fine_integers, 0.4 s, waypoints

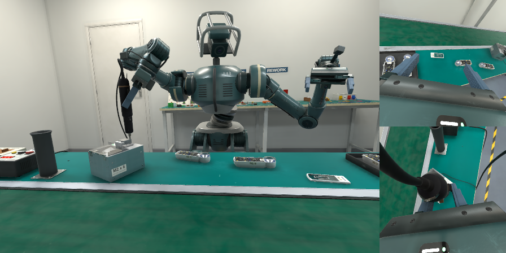R 557 -254 981, 25 -50 -83, -89 -46 1, 40. L 383 411 1002, 83 -28 -48, -28 -96 8, 110. Base. Camera 1145 102 1019, -96 -23 -19, -23 97 -4
55687,-25407,98100,23411,-14124,7151,4033,38258,41143,100174,25197,-3073,14648,11000,0,0,0

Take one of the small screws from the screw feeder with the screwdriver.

55642,-25314,97912,23399,-14117,7181,2243,38233,41156,100181,25193,-3073,14652,11000,1,0,0
